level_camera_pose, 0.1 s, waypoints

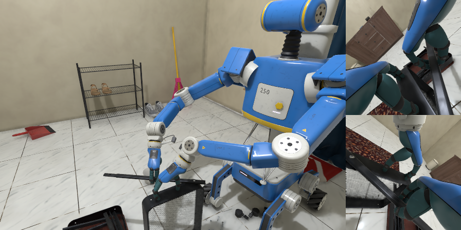R -77 615 700, 0 100 0, -12 0 -99, 19, tips 15 28 125, 22 62 126, 4 62 125. L -23 610 615, -1 100 0, 89 1 46, 78, tips 15 0 124, 21 -93 126, 4 -93 125. Base. Camera 983, 0 40 92, 100 0 0
R481654425500600500488500401019t500500500i500500500m500500500 L494652404499600500589501546078t500500500i500500500m500500500 B500500500

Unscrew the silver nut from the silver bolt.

R481654425500600500489500401003t501508498i499495499m500499500 L495654404500600500588500547079t501501500m500501500
